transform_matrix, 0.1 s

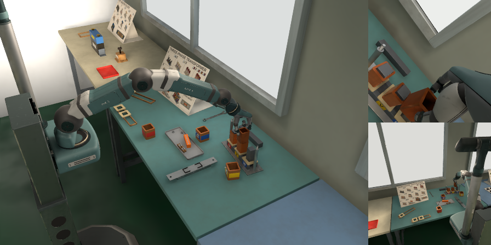R 779 -249 1034, -2 -20 -98, 100 -7 0, 23, tips 16 20 124, 15 72 125, 6 45 63. Base. Camera -70 -1201 1994, 39 71 -59, 87 -49 -1
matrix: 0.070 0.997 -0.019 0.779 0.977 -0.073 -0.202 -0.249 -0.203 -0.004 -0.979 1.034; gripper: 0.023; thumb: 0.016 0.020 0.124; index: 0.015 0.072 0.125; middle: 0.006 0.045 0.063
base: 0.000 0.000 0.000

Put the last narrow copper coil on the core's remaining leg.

matrix: 0.104 0.994 -0.019 0.792 0.973 -0.106 -0.206 -0.285 -0.207 0.003 -0.978 1.030; gripper: 0.008; thumb: 0.016 0.040 0.119; index: 0.017 0.054 0.120; middle: 0.006 0.044 0.064
